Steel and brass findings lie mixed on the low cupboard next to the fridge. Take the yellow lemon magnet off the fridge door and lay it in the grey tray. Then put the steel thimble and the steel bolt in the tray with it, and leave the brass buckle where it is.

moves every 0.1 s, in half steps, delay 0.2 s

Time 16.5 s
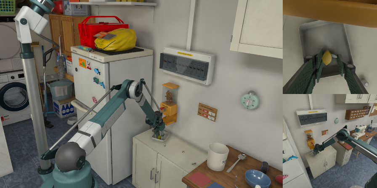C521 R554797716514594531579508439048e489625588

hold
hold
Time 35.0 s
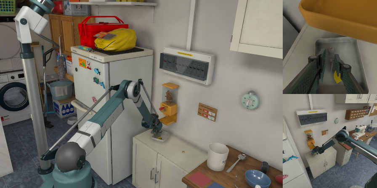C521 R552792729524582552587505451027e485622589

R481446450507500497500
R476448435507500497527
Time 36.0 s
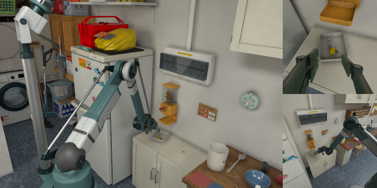C521 R539767697530573562587506452070e479588575

hold
hold
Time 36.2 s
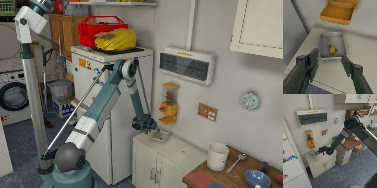C521 R539766696529573562587506452070e479587574

hold
hold
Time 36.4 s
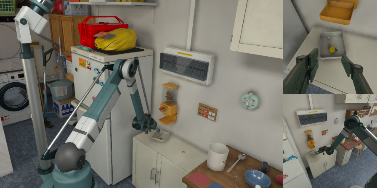C521 R539766696529573562587506452070e479587574

hold
hold
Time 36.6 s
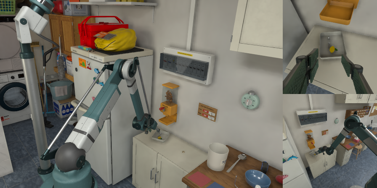C521 R539766696529573561587506452070e479587574

hold
hold
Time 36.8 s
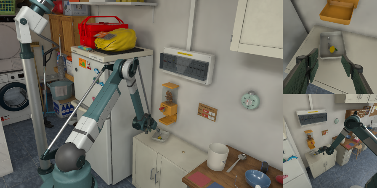C521 R539766696529573561587506452070e479587574

hold
hold
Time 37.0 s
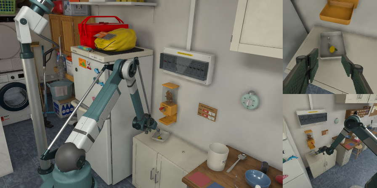C521 R539766696529573561587506452070e479587574

hold
hold
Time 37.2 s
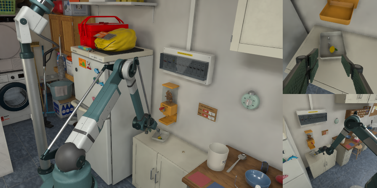C521 R539766696529573561587506452070e479587574

done
